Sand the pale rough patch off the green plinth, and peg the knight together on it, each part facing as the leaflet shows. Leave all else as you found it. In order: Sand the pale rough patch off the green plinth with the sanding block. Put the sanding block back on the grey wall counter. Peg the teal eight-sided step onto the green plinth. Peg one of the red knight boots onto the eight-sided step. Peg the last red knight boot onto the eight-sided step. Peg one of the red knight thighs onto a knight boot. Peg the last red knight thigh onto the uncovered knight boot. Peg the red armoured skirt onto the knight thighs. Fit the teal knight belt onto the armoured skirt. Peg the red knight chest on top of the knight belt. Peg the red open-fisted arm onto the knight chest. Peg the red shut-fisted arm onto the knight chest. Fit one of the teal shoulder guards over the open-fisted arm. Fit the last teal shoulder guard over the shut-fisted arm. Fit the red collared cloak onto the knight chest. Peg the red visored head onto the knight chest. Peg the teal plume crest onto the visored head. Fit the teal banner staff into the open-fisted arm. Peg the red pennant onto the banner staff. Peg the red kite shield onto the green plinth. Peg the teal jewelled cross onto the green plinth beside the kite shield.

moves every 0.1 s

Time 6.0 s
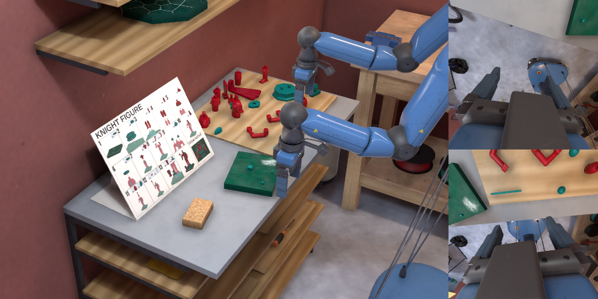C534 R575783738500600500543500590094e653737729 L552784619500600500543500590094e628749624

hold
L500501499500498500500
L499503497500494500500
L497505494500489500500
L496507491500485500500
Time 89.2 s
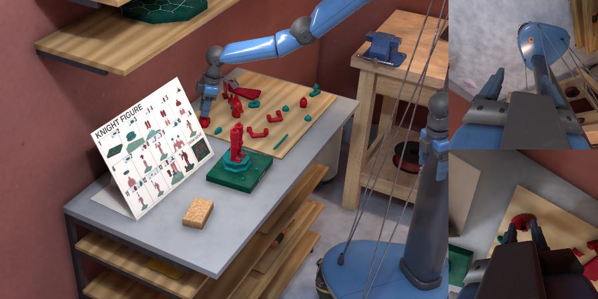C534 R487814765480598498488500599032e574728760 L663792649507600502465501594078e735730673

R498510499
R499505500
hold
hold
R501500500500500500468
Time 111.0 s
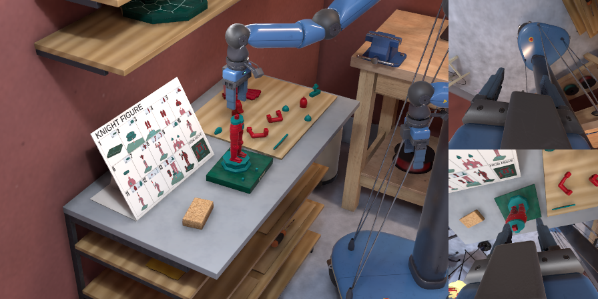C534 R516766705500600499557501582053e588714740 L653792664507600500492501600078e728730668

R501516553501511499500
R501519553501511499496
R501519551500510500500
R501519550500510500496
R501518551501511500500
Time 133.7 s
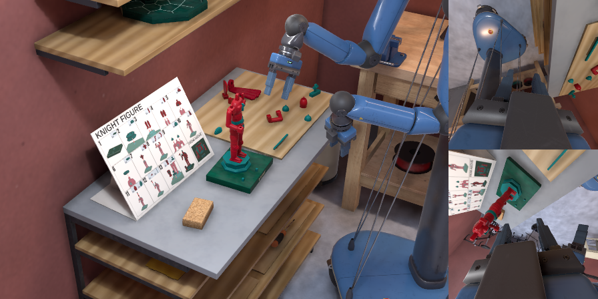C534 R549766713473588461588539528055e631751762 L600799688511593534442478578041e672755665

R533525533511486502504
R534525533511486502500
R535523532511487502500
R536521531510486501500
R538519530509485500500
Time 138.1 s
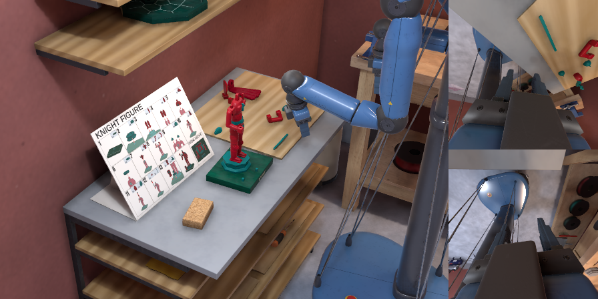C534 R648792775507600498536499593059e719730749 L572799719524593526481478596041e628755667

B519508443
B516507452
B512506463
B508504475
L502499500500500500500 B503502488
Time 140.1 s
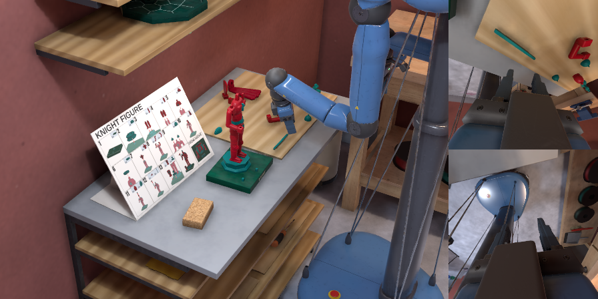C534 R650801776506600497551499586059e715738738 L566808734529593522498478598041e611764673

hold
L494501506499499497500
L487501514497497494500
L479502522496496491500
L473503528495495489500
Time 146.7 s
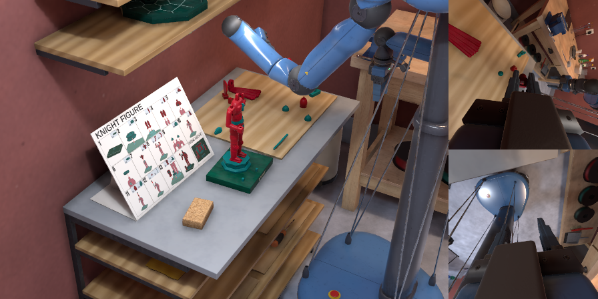C534 R650801776506600497551499586059e715738738 L548764792560564547577438485019e569748711

L500497501502502501500
hold
hold
R500498500 L500497500
R500492500e500492500 L500491500e500492500
R500486500e500485500 L500486500e500485500
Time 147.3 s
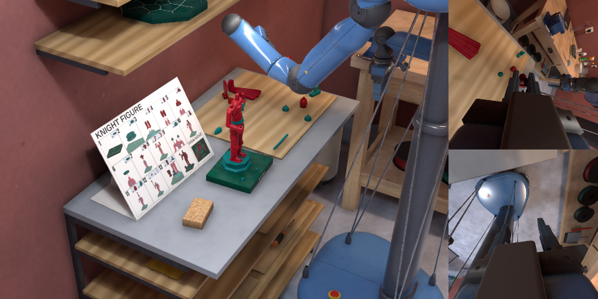C534 R650799776506600497551499586059e715737738 L548762792561564547577439484019e569747712

R500487500e500485500 L500487500e500485500
R500493500e500492500 L501494499
Re500498500
R500500500
hold
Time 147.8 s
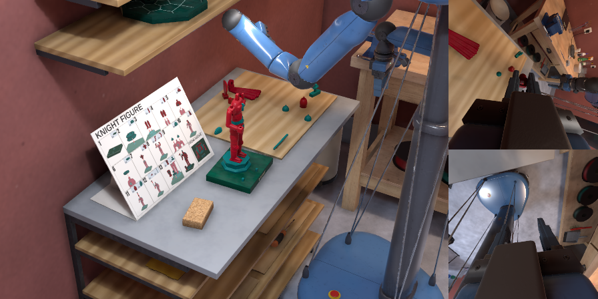C534 R650796776506600497551499586059e715733738 L549758792561564547577439484019e569743712

hold
L500499500
B496502505
B490508514
B482515526
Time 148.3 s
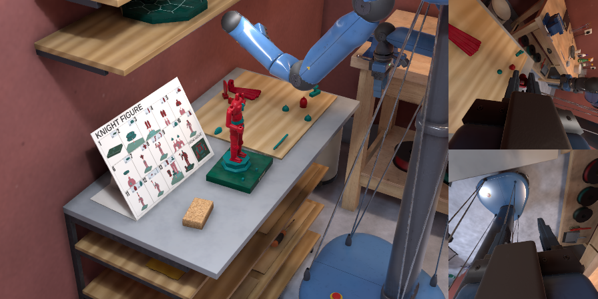C534 R649796774507600496549500587059e716733737 L547759787559564548578439487019e570743708

B474520536
B467524544
B464527549
B462528552
B463527552
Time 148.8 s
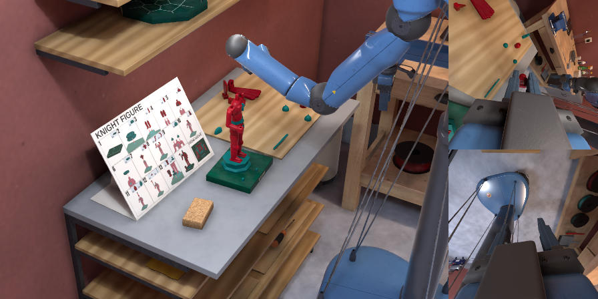C534 R649795749507600498532499595059e720733727 L546758743549564559579439500019e581743674

B465525549
B470523543
B475519535
B483513525
B491507515
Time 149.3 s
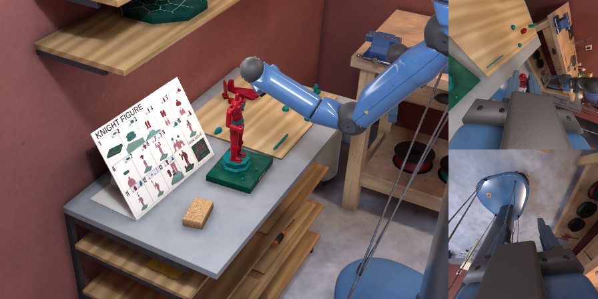C534 R652795732507600500519499598059e725733720 L551758712540564565578439511019e596743646

hold
hold
hold
L499500501
hold
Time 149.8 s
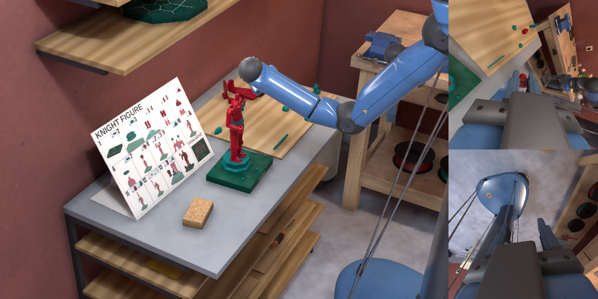C534 R650796734507600499518500598059e725733720 L549759714541564565578439512019e597743645

hold
hold
hold
hold
hold
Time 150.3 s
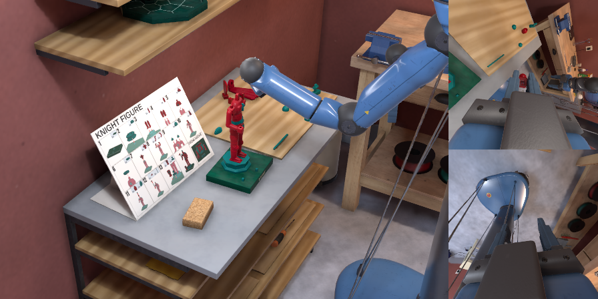C534 R651796733507600499518499598059e725733720 L550758713540564565578439512019e597743644

L496498499502502502500
L492494497504504505500
L486491496506506509500
L482489496508508511500
L479488496509510512500
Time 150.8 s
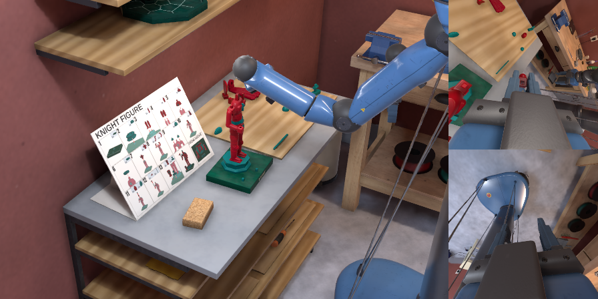C534 R651795733507600499518499598059e725733720 L543754711539562568587450496019e593740644

L479488496509510513500
L479488496509510513500
L479488495509509513500
L480488495509509513500
L480488495509510513500
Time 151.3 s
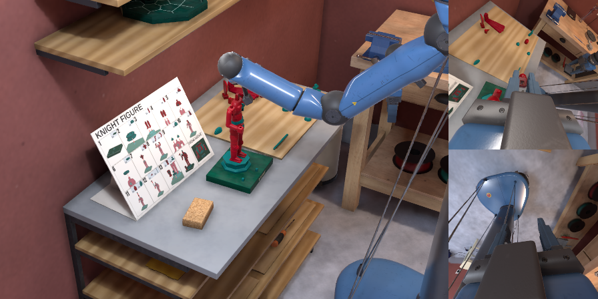C534 R651796733507600499518499598059e725733720 L531748709537560571593476472019e584734644

L479490496509510513500
L479494496509509512500
L482501497508508511500
L487508497506506509500
L493513498503503505500
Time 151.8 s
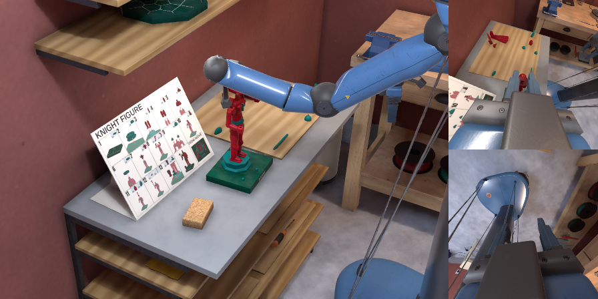C534 R651796733507600499518499598059e725733720 L522748707536556574590499456019e577726643

L498514499
L501509500500500500500
hold
hold
hold
L502501499501501501500
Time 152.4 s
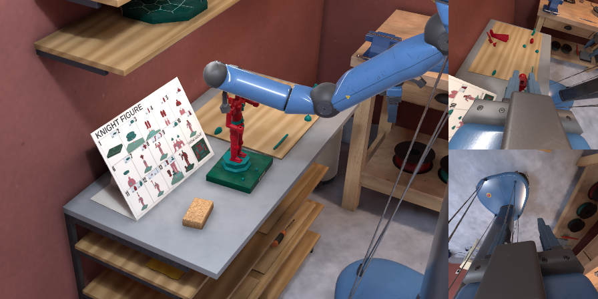C534 R651796733507600499518499598059e725733720 L522751707536556574590500456019e577727643

L503503498501502501500
L503504499
L501504500
L500504500
L500503500
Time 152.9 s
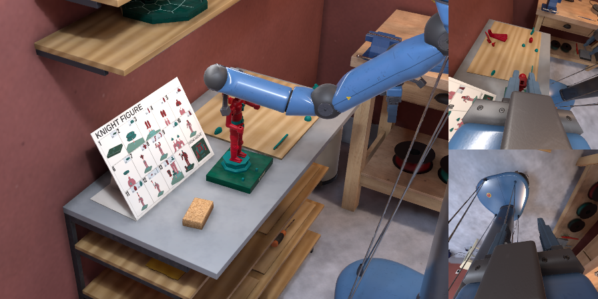C534 R651796733507600499518499598059e725733720 L522753706537556574589501454019e578727642

L500502500
hold
hold
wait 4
L501499499
hold
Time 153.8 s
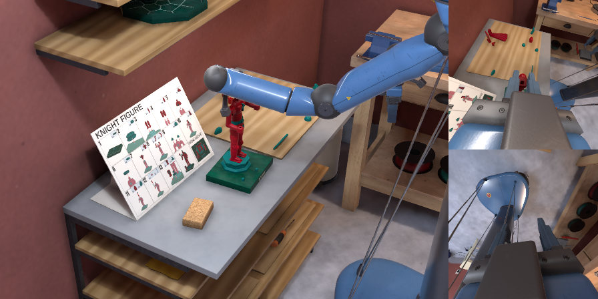C534 R651796733507600499518499598059e725733720 L523754706537556574589501454019e578728642

hold
L500500500
L500501500
L500504500
L500509500
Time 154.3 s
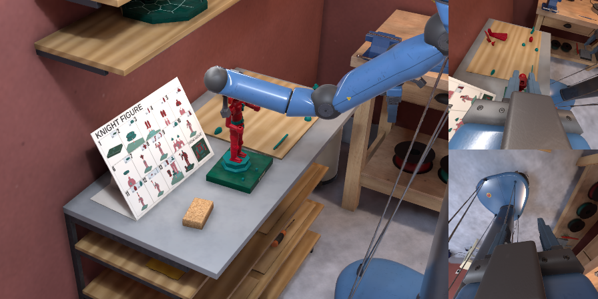C534 R651796733507600499518499598059e725733720 L523755706537556574589501454019e578728642

L500511500
L500510500500500501512
L500506500
L500502500500500500500
hold
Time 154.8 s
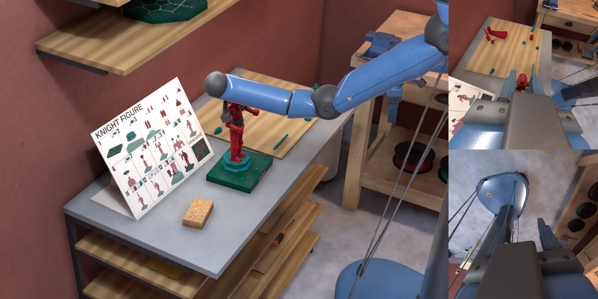C534 R651796733507600499518499598059e725733720 L523759706537556574589502454031e578728642

hold
hold
R499500501 L500498499
R492501505500503500500 L498490495
R483503510500506500497 L496481490
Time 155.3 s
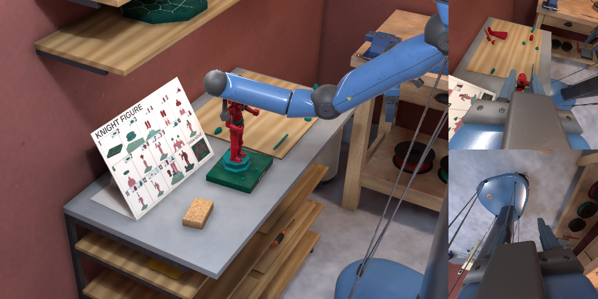C534 R648796735507600499522500598059e723735717 L522756705537556574589502454031e578728642

R473506517501510501500 L492470484
R464507522501513501500 L492466480500499500505
R460508524501514501500 L508482487496495501500
R459508525501514501497 L527504497492491502510
R460508526501514501500 L539517501491488501500
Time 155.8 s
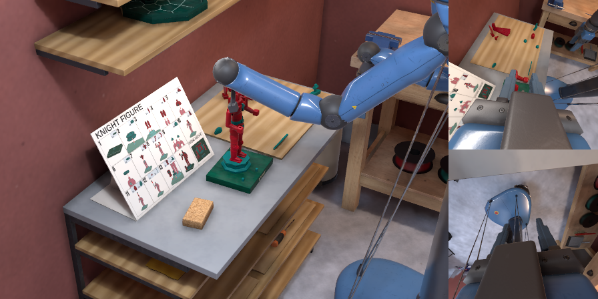C534 R627800747505600499545499589053e700749714 L527748698528563573593501464035e583733639

R460508527501514502500 L541521498490486500514
R460508526501515502500 L541523493491485498500
R459507525501515501496 L539524489492485497503
R458507525501514501500 L536523486492485497500
R457508526501514502500 L533522483493485496503
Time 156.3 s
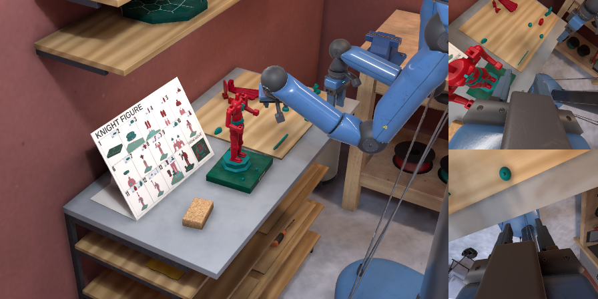C534 R605805762503600499568499573049e675757724 L549761693509574566600493494051e610751634

R458509526501515502500 L532521481493485495500
R460508525501515502497 L532520480493485495503
R464508523500513501500 L532519479493485494500
R470508519500510501500 L532519478493484494500
R480509512501507501500 L530518477493484494500
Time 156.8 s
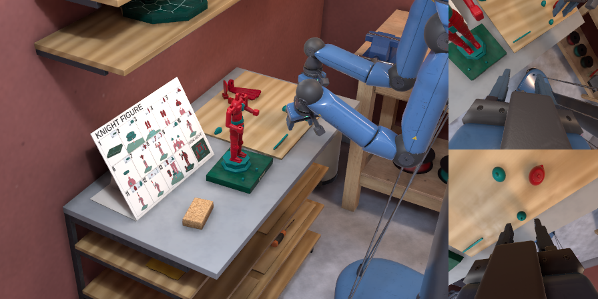C534 R585810775501600499584500554046e655758735 L566772681498582557595484526054e634758627

R490509506 L529517476494485494504
R497506502500501501500 L529517475494485494500
L530516474493485494500
L530515474492485494500
L529514474492485494500
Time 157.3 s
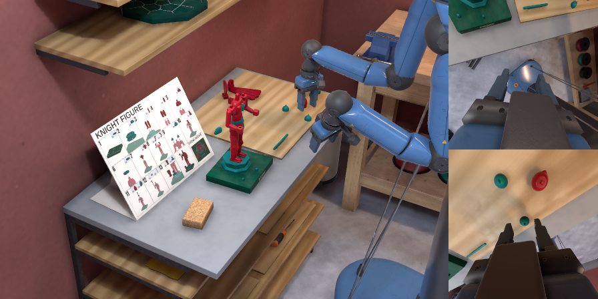C534 R583812775500600499585500553046e653758737 L583781667493589544581479555058e657757621

L529513474492485494500
L530513473492485493500
L531513473492486493500
L531512473492486494500
L532510472492485494500
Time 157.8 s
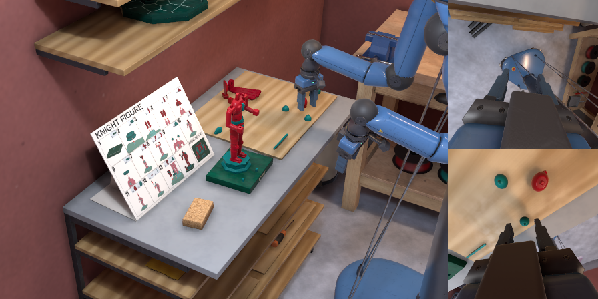C534 R583812775500600499585500553046e653758737 L600788651494596528559481578058e677752616

L533509472492486494500
L534509473491486494500
L534508473490486493500
L535507472490487493500
L535507473490487494500
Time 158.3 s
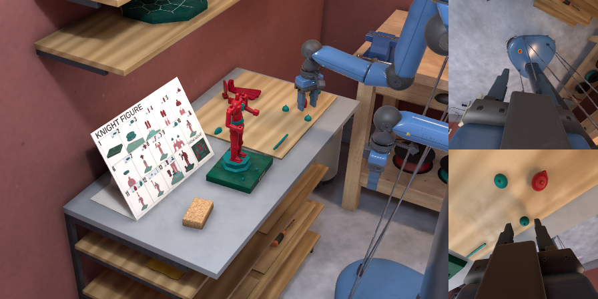C534 R583812775500600499585500553046e653758736 L621793634501600508531492595058e698739613

L531506476491488495500
L527504479492490495500
L520503485494492496500
L513502490496495498500
L506501495498498499500
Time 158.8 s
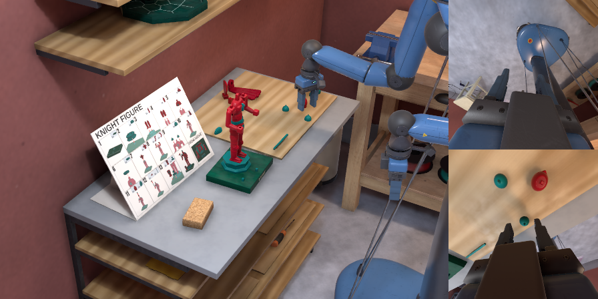C534 R583812775500600499585500553046e653758736 L631795627506600499518500598058e705734613

L502500499
hold
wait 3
R500500499
hold
hold
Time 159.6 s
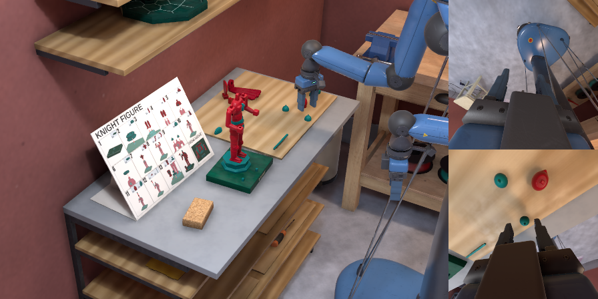C534 R583813775500600499585500553046e653758736 L631795627507600499519500598058e706733613

hold
R501507499501500500500
R502515499
R502519499
R501520500
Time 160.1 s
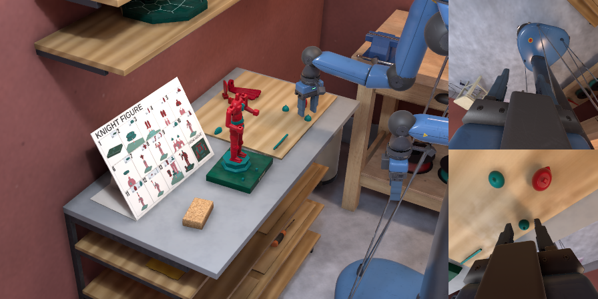C534 R584819775500600500585500553046e654758736 L631795627507600499519500598058e706733613

R500517500
R499511500
R500505500
hold
hold
R500500500500500500460
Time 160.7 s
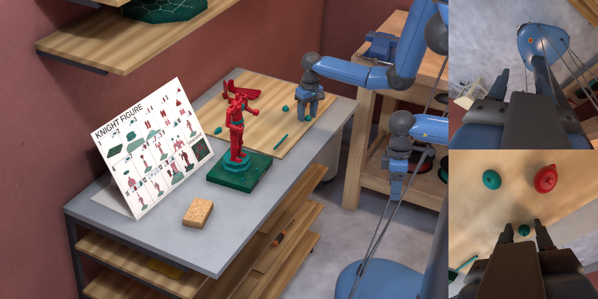C534 R584824775500600500585500553046e654758736 L631795627507600499519500598058e706733613

R500500500500500500460
R500499500500500500460
hold
R500500500
R500500500500500500469
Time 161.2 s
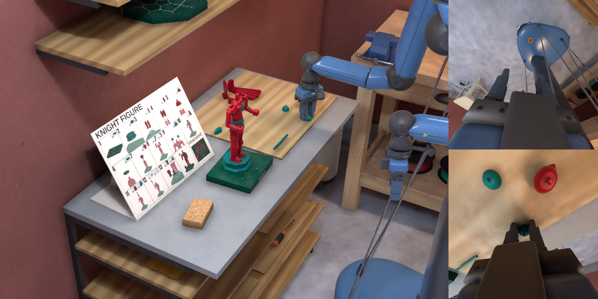C534 R584824775500600500585500553025e654758736 L631795627507600499519500598058e706733613

hold
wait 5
R500490500 L494500505503501499500
R499480498500499500500 L488501511507502499500
R498478489498494502500 L482501518511504499500
R497480480497489505500 L477501524515506498500
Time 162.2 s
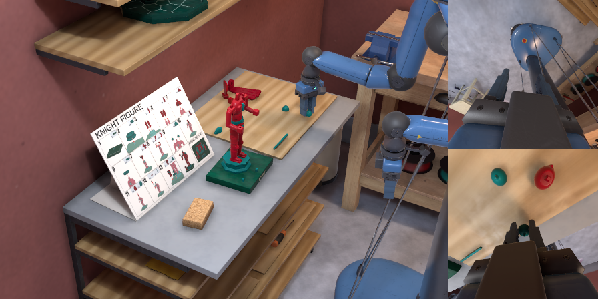C534 R584817773498600499583502556025e655758735 L626795632508599509522490597058e701738619

R497483475496486506500 L475501527516507498500
R497485472496485506500 L474501527516507498500
R496486472496485507500 L474500527517507498500
R496486472495485507500 L474500527517507498500
R497486472495484507500 L474500528517507498500
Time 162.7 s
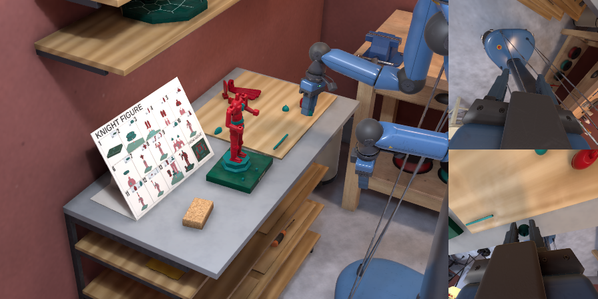C534 R582808758487599490563516576025e662758731 L612796647515591537533460585058e682750624

R497486473496484507500 L474500528517507498500
R497486472496485506500 L475499527517507498500
R497486472495485506500 L475499526517507498500
R497486472495485507500 L475499526517507498500
R497486472496485507500 L475499526517506498500
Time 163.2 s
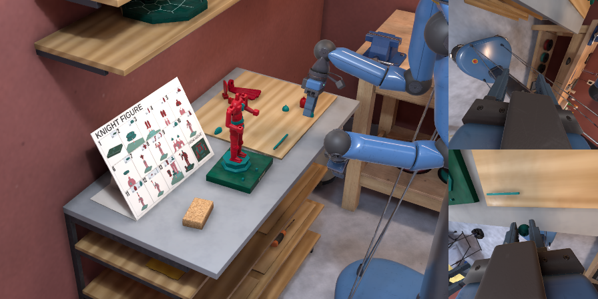C534 R580800742479595477534529589025e666758730 L597796662526574562542433562058e662757624

R497486472496485507500 L475499526517506498500
R497485472495485507500 L474499526516507498500
R498485472495485506500 L474498525516507498500
R498486472495484506500 L475498525517507498500
R498486472496484507500 L475498525517506498500
